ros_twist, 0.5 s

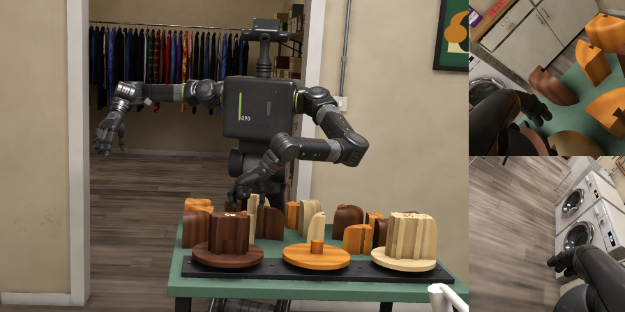R 425 -420 261, 0 0 -100, 100 1 0, 96, tips 15 -12 123, 21 106 124, 4 106 125, -13 107 122, -28 104 102. L 510 100 154, 0 0 -100, -14 99 0, 63, tips 15 -7 125, 24 -86 126, 6 -86 126, -10 -40 66, -22 -39 60. Base. Camera 2021 497 623, -94 -28 -20, -29 95 5

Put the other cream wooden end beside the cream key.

right_twist: {linear: {x: 0.000, y: 0.001, z: 0.000}, angular: {x: 0.00, y: 0.00, z: 0.00}}
right_gripper: {position: 0.096}
right_thumb: {thumb_x: 0.000, thumb_y: 0.000, thumb_z: 0.000}
right_index: {index_x: 0.000, index_y: 0.000, index_z: 0.000}
right_middle: {middle_x: 0.000, middle_y: 0.000, middle_z: 0.000}
right_ring: {ring_x: 0.000, ring_y: 0.000, ring_z: 0.000}
right_little: {little_x: 0.000, little_y: 0.000, little_z: 0.000}
left_twist: {linear: {x: -0.002, y: 0.003, z: 0.000}, angular: {x: 0.00, y: 0.00, z: 0.00}}
left_gripper: {position: 0.063}
left_thumb: {thumb_x: 0.000, thumb_y: 0.000, thumb_z: 0.000}
left_index: {index_x: 0.000, index_y: 0.000, index_z: 0.000}
left_middle: {middle_x: 0.000, middle_y: 0.000, middle_z: 0.000}
left_ring: {ring_x: 0.000, ring_y: 0.000, ring_z: 0.000}
left_little: {little_x: 0.000, little_y: 0.000, little_z: 0.000}
cmd_vel: {linear: {x: 0.000, y: 0.000}, angular: {z: 0.000}}
